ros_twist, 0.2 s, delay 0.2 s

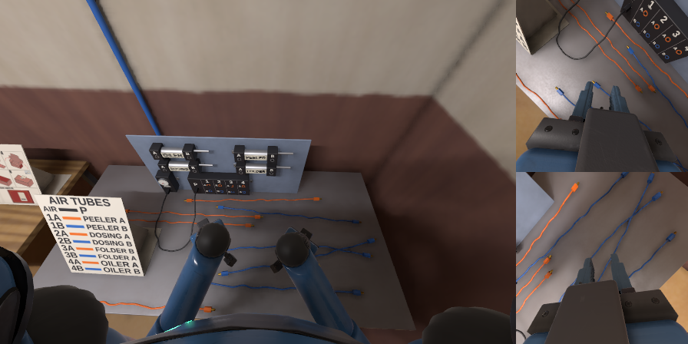R 352 -144 968, 40 -31 -86, -61 -79 0, 31. L 358 179 995, 41 32 -85, 61 -79 -1, 31. Base. Camera 107 -5 1638, 62 3 -78, 4 -100 -1

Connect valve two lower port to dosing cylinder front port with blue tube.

right_twist: {linear: {x: 0.059, y: -0.085, z: -0.007}, angular: {x: 0.03, y: 0.00, z: -0.35}}
right_gripper: {position: 0.031}
left_twist: {linear: {x: 0.067, y: 0.000, z: -0.008}, angular: {x: -0.01, y: 0.00, z: 0.22}}
left_gripper: {position: 0.031}
cmd_vel: {linear: {x: 0.000, y: -0.002}, angular: {z: 0.00}}
